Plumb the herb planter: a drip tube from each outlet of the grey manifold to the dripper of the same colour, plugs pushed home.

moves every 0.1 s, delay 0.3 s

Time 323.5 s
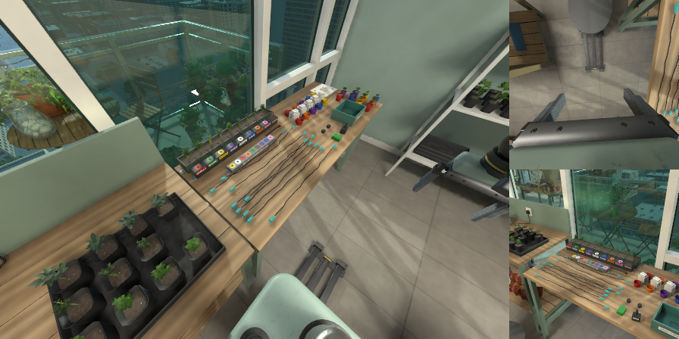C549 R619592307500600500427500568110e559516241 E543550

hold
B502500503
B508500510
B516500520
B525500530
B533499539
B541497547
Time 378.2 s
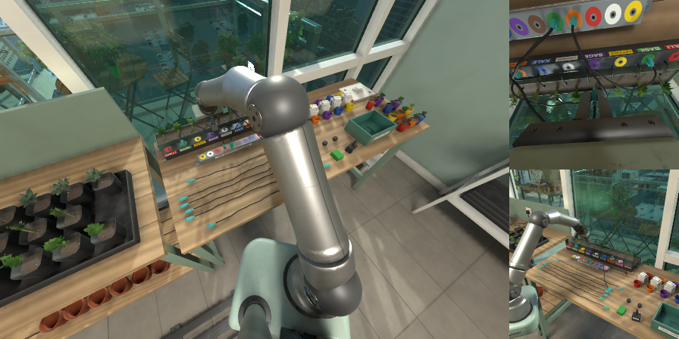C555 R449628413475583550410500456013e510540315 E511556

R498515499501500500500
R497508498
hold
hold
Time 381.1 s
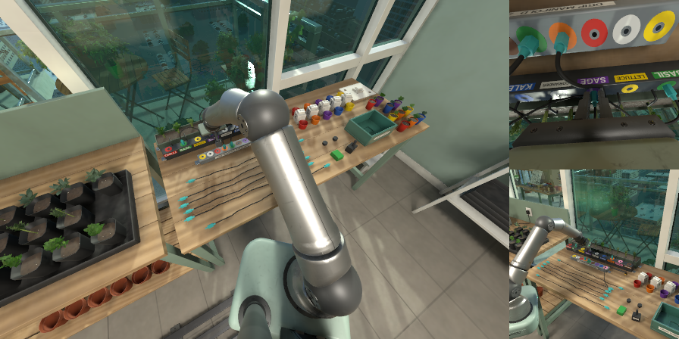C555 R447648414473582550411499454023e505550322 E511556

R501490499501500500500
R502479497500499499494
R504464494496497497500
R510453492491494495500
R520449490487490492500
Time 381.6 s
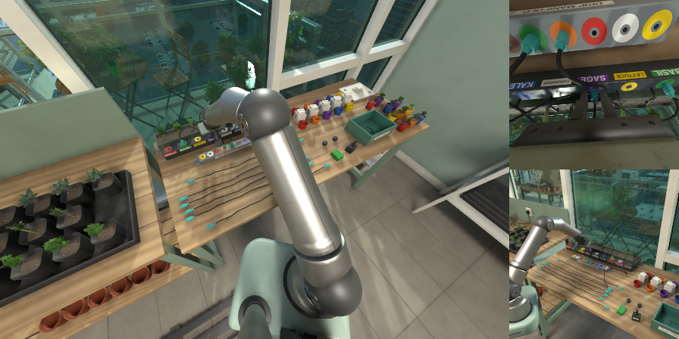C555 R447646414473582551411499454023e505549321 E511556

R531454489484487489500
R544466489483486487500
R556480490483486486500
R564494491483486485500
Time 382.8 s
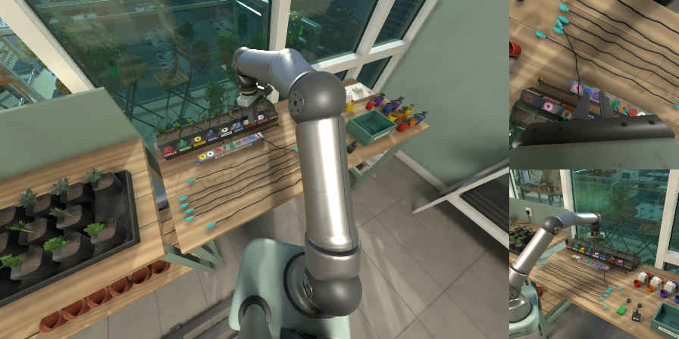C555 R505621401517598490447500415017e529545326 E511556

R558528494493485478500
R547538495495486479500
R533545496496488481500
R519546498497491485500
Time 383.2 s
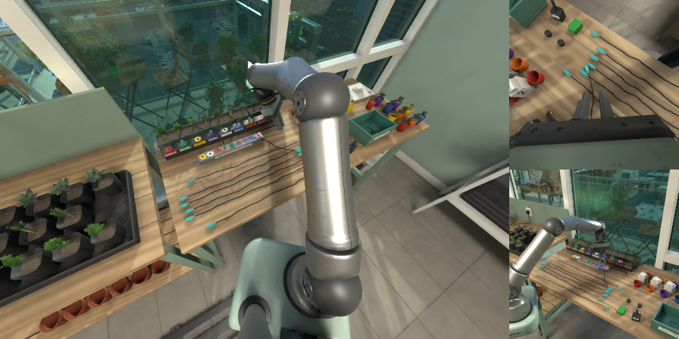C555 R534627398549585483467500406017e532545327 E511556

R509539499498494491500
R503526499499496496500
R501514500
hold
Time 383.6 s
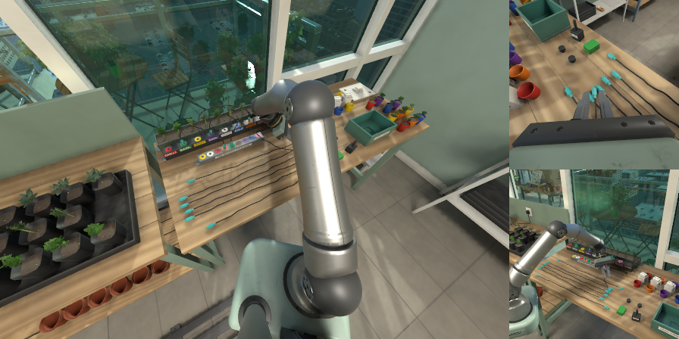C555 R550645396573567488484500401017e527553332 E511556

hold
hold
R496505500
R493510501
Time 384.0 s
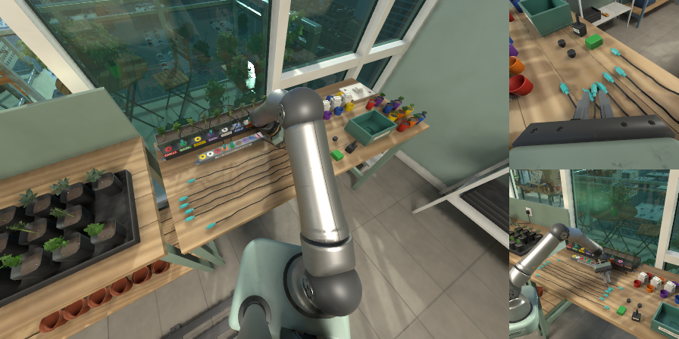C555 R550652396576564490488500401017e526557335 E511556

R493514501
R494515501
R497513500
R499507500
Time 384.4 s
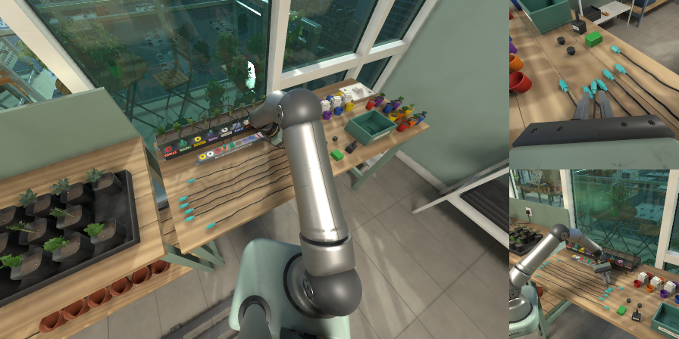C555 R549655396576565490488499401017e525558336 E511556

R500503500
R500501500
hold
R500500500500500500489
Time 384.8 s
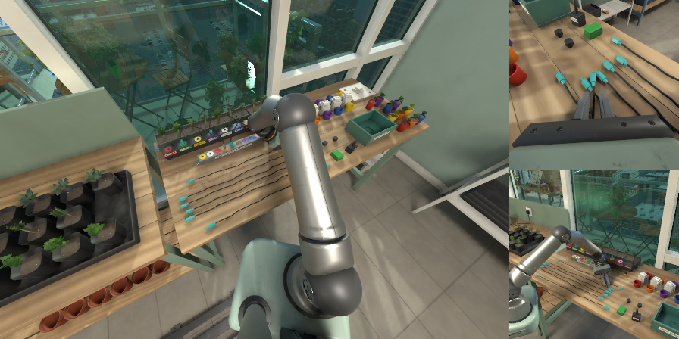C555 R547660396576565490488500401017e523562337 E511556

R500500500
hold
hold
hold
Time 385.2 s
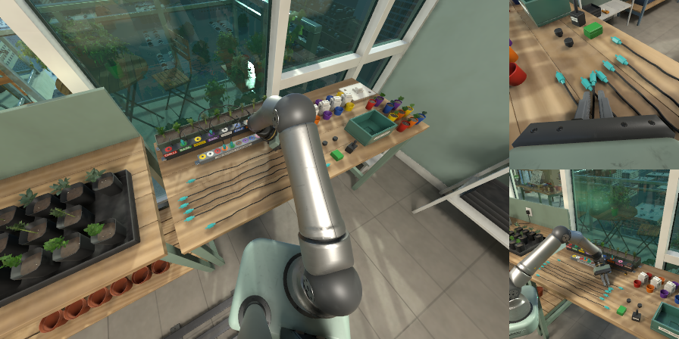C555 R547660396576565490488500401004e523562338 E511556

hold
R500491502
R498481507500498500500
R494478524501494500500
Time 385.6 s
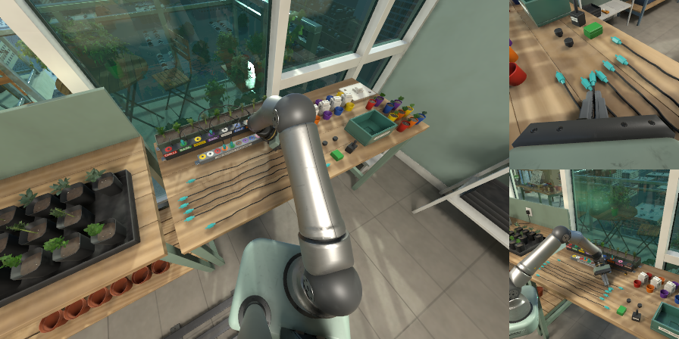C555 R547660396576565490488500401004e523562337 E511556

R489482541501491500500
R488496548500490499500
R489509544500490499500
R493519529500493500500
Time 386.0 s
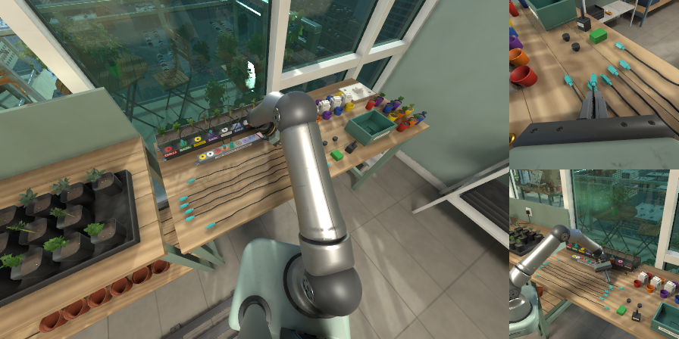C555 R546653401576565494492500400004e523560337 E511556

R497522513500496500500
R499517504
R500510501
R501505499501499500500
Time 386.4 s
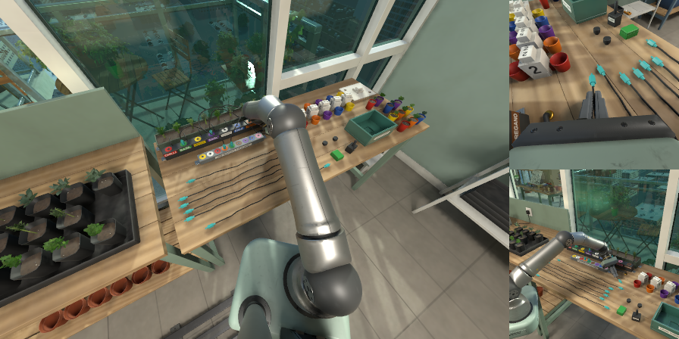C555 R542656419576564503505500400004e521572342 E511556

hold
hold
hold
hold
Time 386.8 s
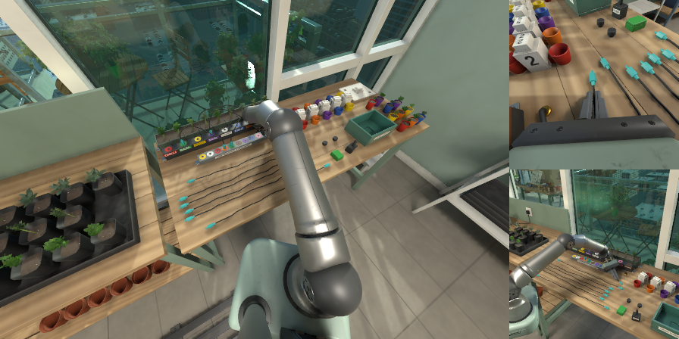C555 R542661420577564505507500400004e520576343 E511556

hold
hold
R500500500500500500520
hold
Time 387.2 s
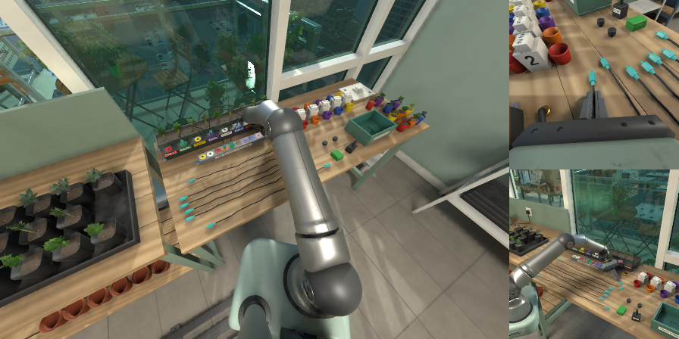C555 R542661420576564506507500400004e520575343 E511556

hold
hold
R501499501
R504495501
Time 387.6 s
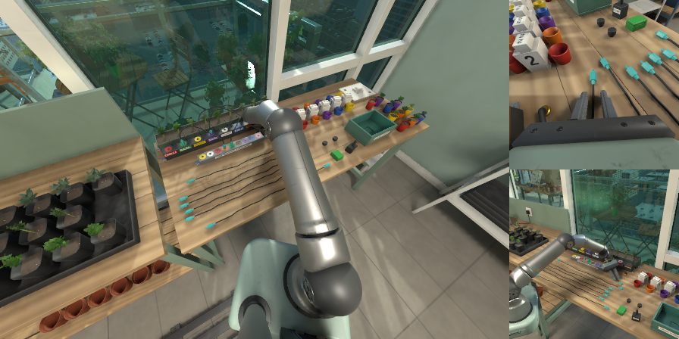C555 R542661420576564506507500400024e520575343 E511556

R510491501500500499500
R518489501500500497500
R521489502500500495500
R519492502500500494500
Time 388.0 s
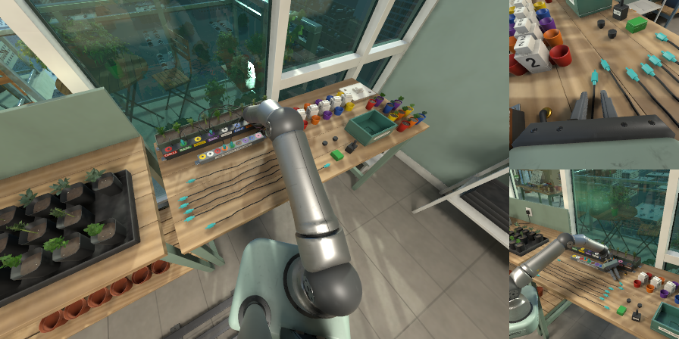C555 R543659420577564506507500400024e521575343 E511556

R513496501500500495500
R506499500
hold
hold
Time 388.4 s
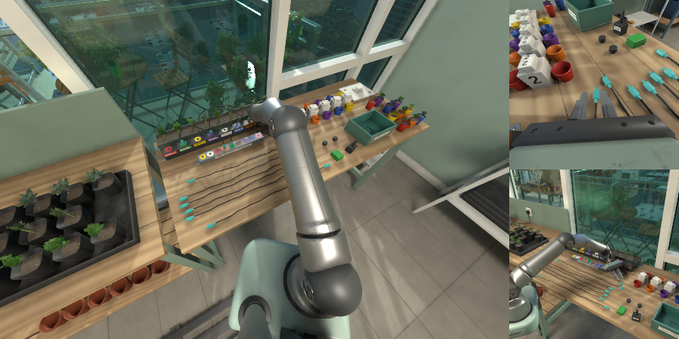C555 R551656421581558506507500400024e522573343 E511556

R502503499500504500500
R505507498500508500500
R505511498500507500500
R503513499500505500500
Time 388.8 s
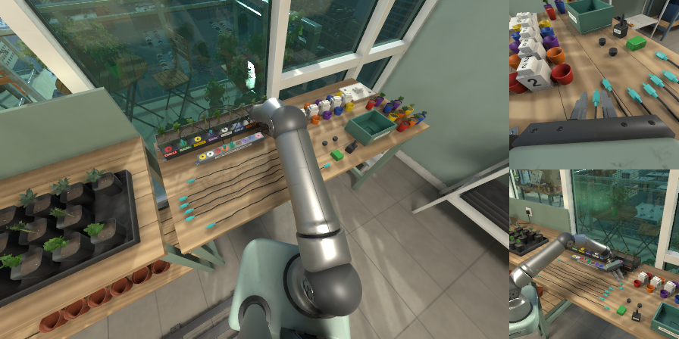C555 R552655421582557505506500400024e522573343 E511556

R502510499
R501506500
R500502500
hold
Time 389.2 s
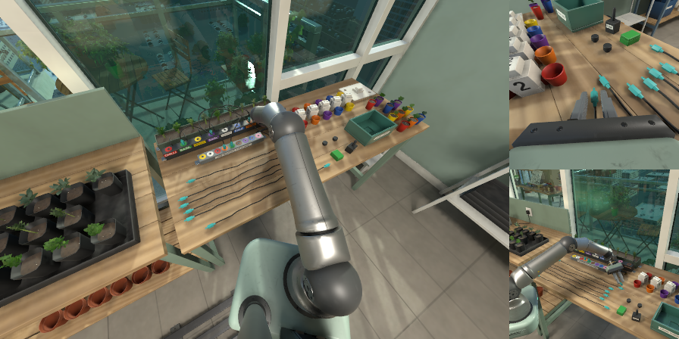C555 R554660420582557497497500400024e523580345 E511556

hold
R500500500500500500476
hold
hold
